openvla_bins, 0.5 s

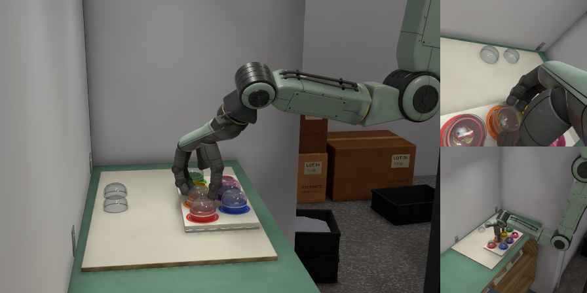R -44 89 1179, -1 96 27, -78 -18 60, 46, tips 19 22 148, 31 87 150, 8 87 149, -13 52 67. Base. Camera 464, 1 -96 -27

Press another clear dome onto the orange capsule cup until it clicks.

128 128 128 128 128 128 134 128 124 128 128 135 128 128 136 128 128 126 133 128 128 128
